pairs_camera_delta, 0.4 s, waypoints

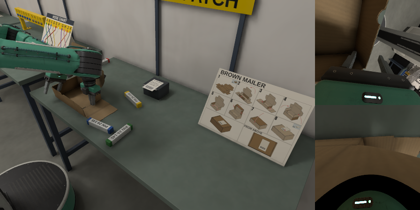R -378 -13 1277, -4 84 55, 84 32 -44, 2. L -626 -77 1302, -35 91 20, -49 0 -87, 68. Base. Camera 758, -1 -81 -59

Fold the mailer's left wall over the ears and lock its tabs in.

R: position x=+6 y=+12 z=+2 rotation rx=-0.8 ry=+1.2 rz=+1.0 grip=-2 | L: position x=-7 y=+21 z=+16 rotation rx=+1.2 ry=-2.9 rz=+1.5 grip=+1 | base forward=+0 left=+0 turn_left=+0.0
